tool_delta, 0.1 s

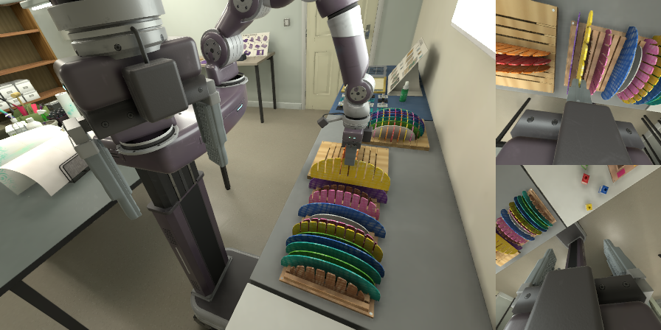R -94 137 190, 0 100 1, -75 0 -66, 94. L 263 438 585, 1 100 -1, -45 0 -89, 2. Base. Camera 613, -8 58 81, 99 13 0

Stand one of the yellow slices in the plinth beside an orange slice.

R500500500 L503485457500499489498 B500500500
